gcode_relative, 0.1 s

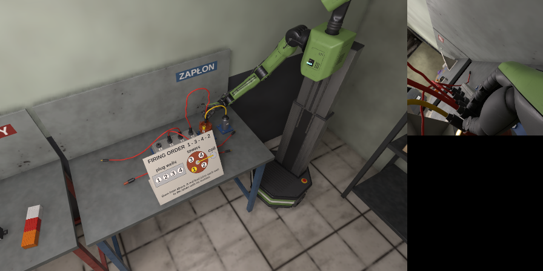R 536 -396 152, 84 53 -15, 52 -85 -6, 9, tips 18 33 124, 22 57 125, 9 57 125, -10 43 56. Base. Camera 1348 534 1348, -43 -51 -75, -76 65 -1

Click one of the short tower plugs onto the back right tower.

G91 G1 X-0.6 Y0.2 Z-0.6 A0.0 B0.0 C0.0 S0.0
M100 (thumb) 1.0 0.4 -0.4
M100 (index) -0.3 -1.1 -0.5
